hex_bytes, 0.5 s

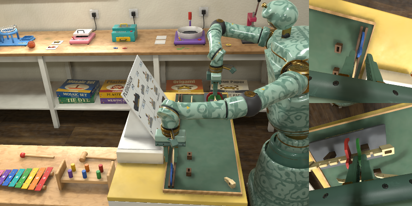R 270 811 1516, 0 100 -1, -11 -1 -99, 5. L 22 815 1006, 0 100 0, -99 0 11, 24. Base. Camera 927, -3 49 87, 100 5 0

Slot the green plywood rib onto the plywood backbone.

8017FC7ED801807800DC180380287C800800800C7C800800800
